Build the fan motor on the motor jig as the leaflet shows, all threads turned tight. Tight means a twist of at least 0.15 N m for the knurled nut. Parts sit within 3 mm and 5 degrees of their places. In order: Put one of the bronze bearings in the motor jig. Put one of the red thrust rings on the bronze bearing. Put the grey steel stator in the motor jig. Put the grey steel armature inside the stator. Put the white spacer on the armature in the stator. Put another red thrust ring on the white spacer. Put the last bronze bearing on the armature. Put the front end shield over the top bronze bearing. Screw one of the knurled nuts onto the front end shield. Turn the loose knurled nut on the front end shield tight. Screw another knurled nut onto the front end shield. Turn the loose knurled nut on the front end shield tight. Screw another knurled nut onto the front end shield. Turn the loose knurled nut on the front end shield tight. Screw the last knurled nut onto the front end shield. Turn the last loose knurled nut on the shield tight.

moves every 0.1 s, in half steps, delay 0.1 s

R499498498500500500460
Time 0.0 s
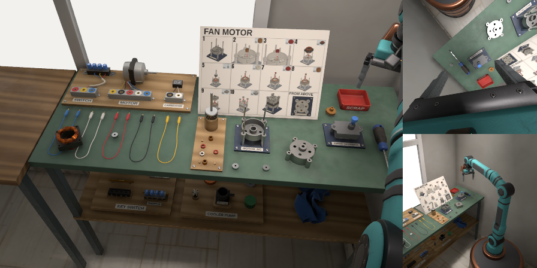C549 R618647414500600500413500550110

R482498501500496500460
R454498503500492500460
R415498509500486500460
R383498512500480500465
R363498516500478500500
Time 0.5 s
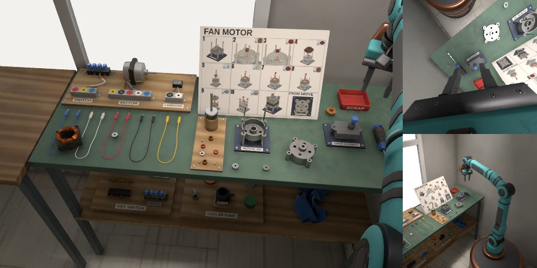C549 R610647415500600500411500546033

R354498516501476502500
R349496516501474502500
R346498517501474502500
R346498518501474502500
R345498516501474502500
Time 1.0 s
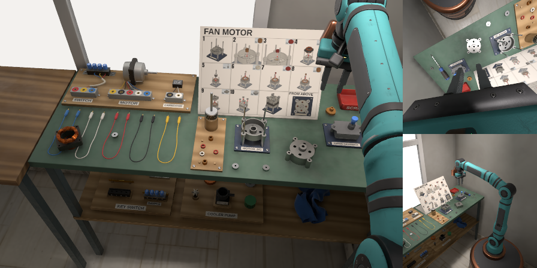C549 R582647418501600500405501530030

R346498517501474502500
R347498517501474502500
R348498518500474502500
R346498517500474502500
R347498517500474502500
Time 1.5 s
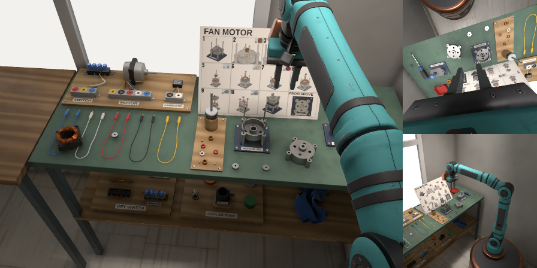C549 R553647422501600500401501513030

R347498516500474502500
R359498515500476502500
R374498512500480502500
R408498509500484502500
R444496505
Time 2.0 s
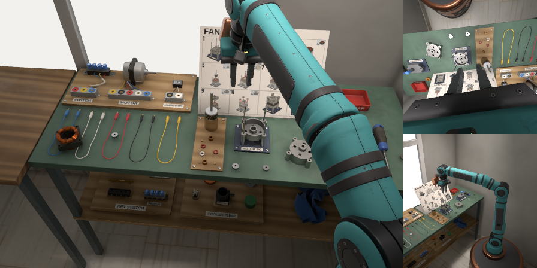C549 R525647426501600500400501497030

hold
hold
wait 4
R502496496
R502494494
hold
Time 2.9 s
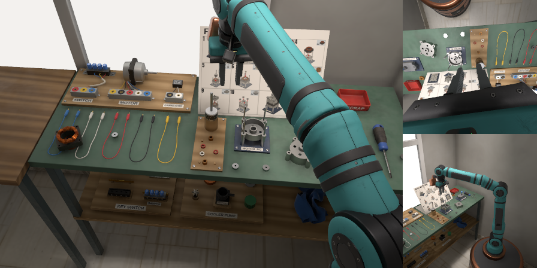C549 R520647427500600500400500494030

hold
hold
hold
E492495
E470481
E438460
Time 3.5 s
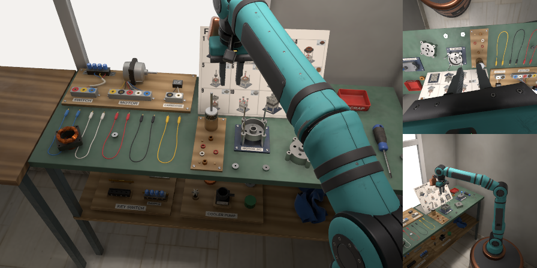C549 R520647426500600500400500494030

E404438
E377421
E362412
E363413
E380424
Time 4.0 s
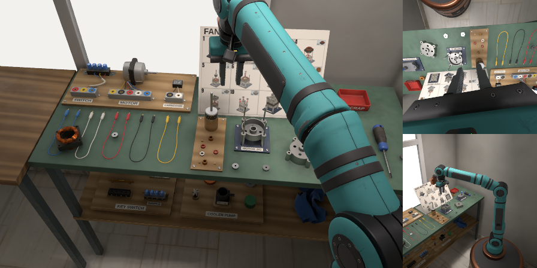C549 R520647426500600500400500494030

E410443
hold
hold
hold
hold
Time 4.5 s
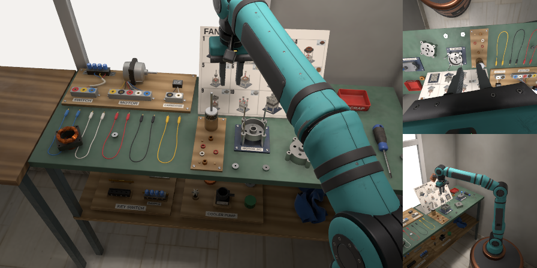C549 R520647426500600500400500494030

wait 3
E504504
E523523
E555553
E589586
E612609
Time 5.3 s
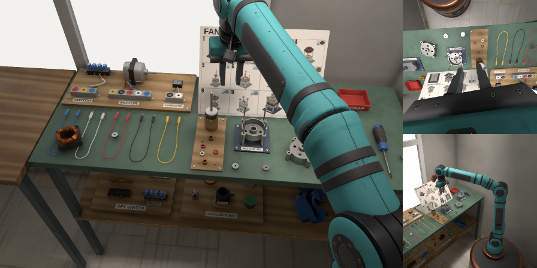C549 R520647426500600500400500494030

E617614
E602600
E570568
hold
hold
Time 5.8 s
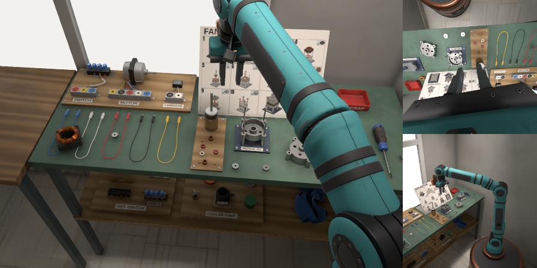C549 R520647426500600500400500494030

hold
hold
hold
hold
R500484494
R496476492
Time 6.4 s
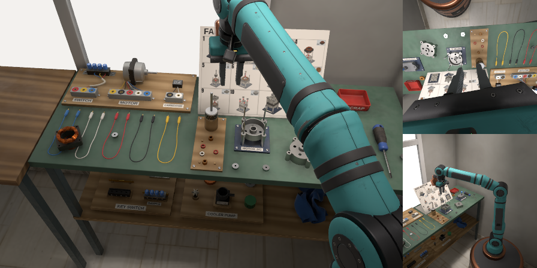C549 R520647426500600500400500494030

R489492485
R479526479
R472570472
R466600468500502500496
R462622466
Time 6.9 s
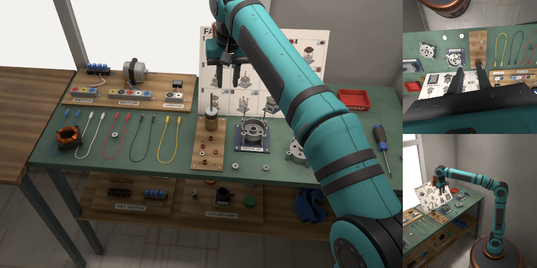C549 R518649424500600500400500494030

R460630464
R462634464
R464636464
R466638466502502500500
R466638468
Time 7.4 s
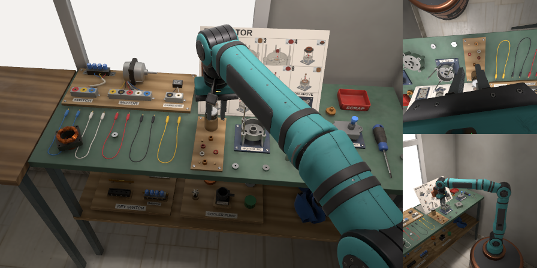C549 R510674418500600499400500495026

R467636470
R471632473
R477614477
R485592483
R490558490
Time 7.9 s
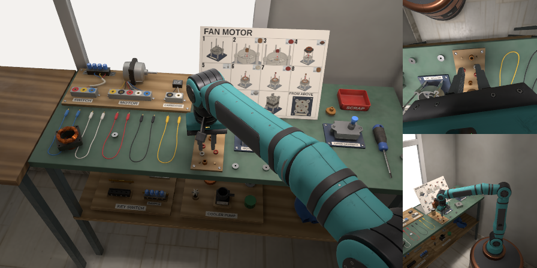C549 R504700413500600500400500496026

R496530494
hold
hold
hold
hold
R500508498
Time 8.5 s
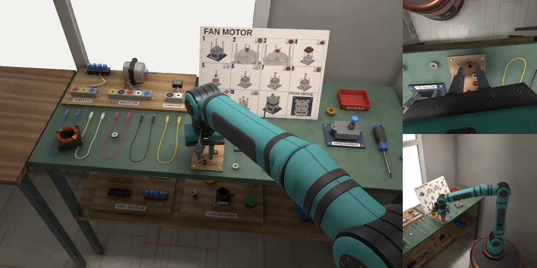C549 R503708412500600500400500496026

R500518498
R500530498
R500532498
R500524498
hold
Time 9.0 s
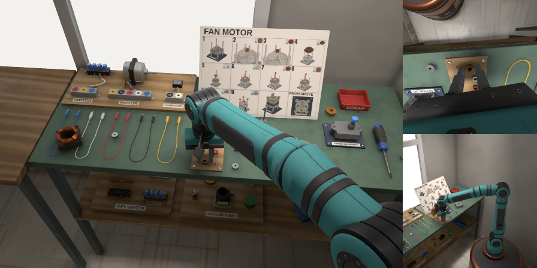C549 R503713412500600500400500496026

R502504496
hold
R502498498500500500474
R500498498
hold
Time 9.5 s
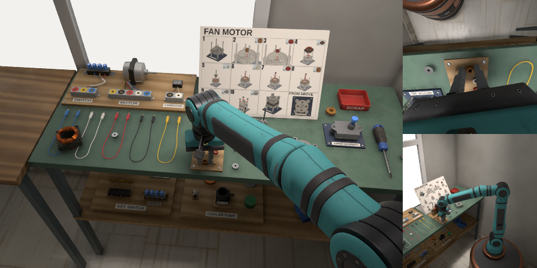C549 R503714411500600500400500496015

hold
R500494498
R502478498
R504454500
R518422507
R531396517
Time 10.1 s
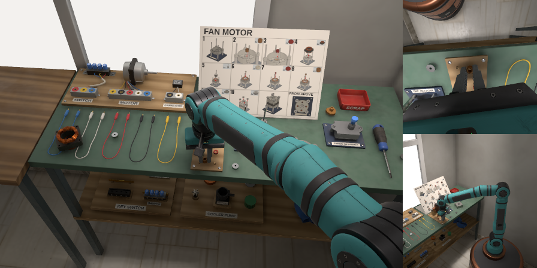C549 R503710412500600500400500496014

R549382528500502500500
R560378537
R572382545
R582388549
R592398555
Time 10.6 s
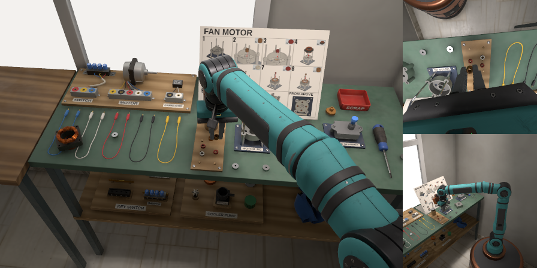C549 R513689418500600500400500497014

R598412559
R606438566
R608468568
R598516561
R584560551
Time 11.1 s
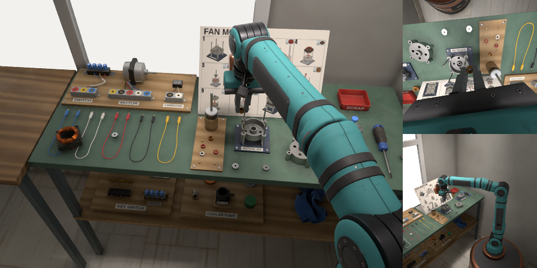C549 R532676431500600500400500497014

R561598536
R539618521
R522612511502502500500
R510596502
R504562500
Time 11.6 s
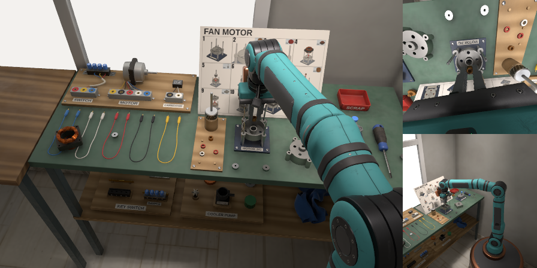C549 R542694437500600500400500497014

R502532498
hold
hold
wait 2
R500502496
R502508496
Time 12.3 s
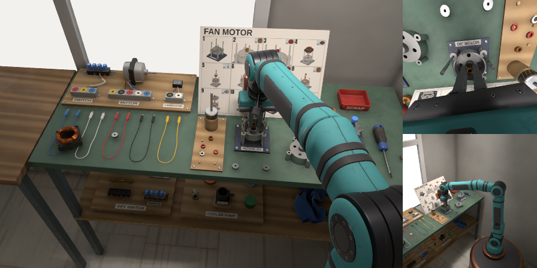C549 R543701437500600500400500498014

R502512496
R502514496
R500510496
R500504498500500500510
R500500498500500500508
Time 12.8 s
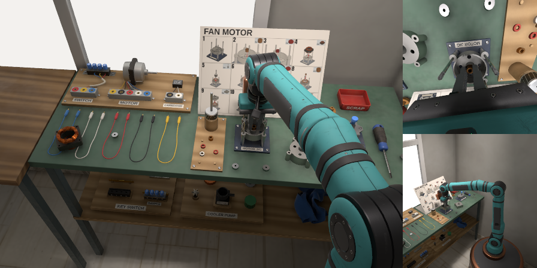C549 R543703437500600500400500498014

hold
hold
hold
hold
R500494498
R500484498
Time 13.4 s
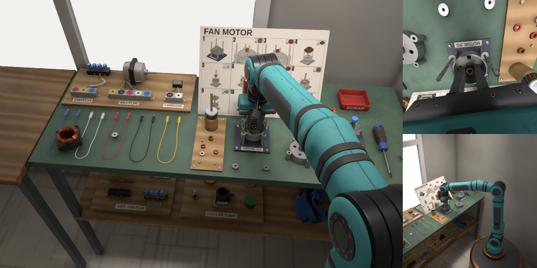C549 R543703437500600500400500498022

R500472498
R500472498
hold
hold
hold
